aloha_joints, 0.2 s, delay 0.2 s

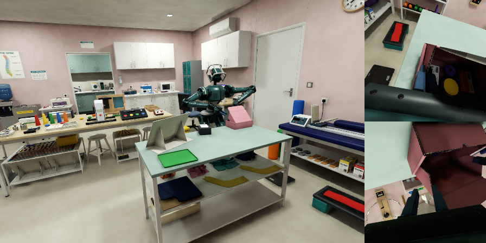R joints 57 68 -86 139 -4 -47 87, 442 -147 152, 83 40 -40, -38 91 13, 30. L joints 99 29 -127 125 20 -77 121, 482 105 110, 81 -3 -59, 0 -100 4, 2. Torso joints 363. Base. Camera 2034 -1395 609, -88 39 -26, 42 91 -5
[1.719, 0.511, -2.209, 2.187, 0.356, -1.336, 2.113, 0.02, 0.989, 1.181, -1.497, 2.419, -0.068, -0.822, 1.513, 0.27, 0.363, 0.000, 0.000, 0.000]

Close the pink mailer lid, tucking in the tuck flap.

[1.719, 0.508, -2.209, 2.179, 0.364, -1.332, 2.107, 0.00, 0.860, 1.291, -1.371, 2.278, -0.507, -0.294, 1.617, 0.33, 0.363, 0.000, 0.000, 0.000]
